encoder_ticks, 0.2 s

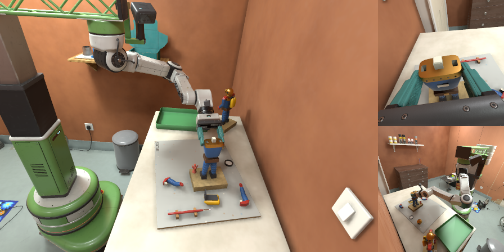R joints -44 72 104 126 111 27 2, 757 -297 219, 7 -88 -47, -100 -8 0, 73. Torso joints 506. Base. Camera 568 -935 699, 12 84 -53, 99 -10 6
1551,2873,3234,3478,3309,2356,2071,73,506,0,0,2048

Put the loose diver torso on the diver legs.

1550,2867,3240,3473,3311,2352,2077,63,506,0,0,2048
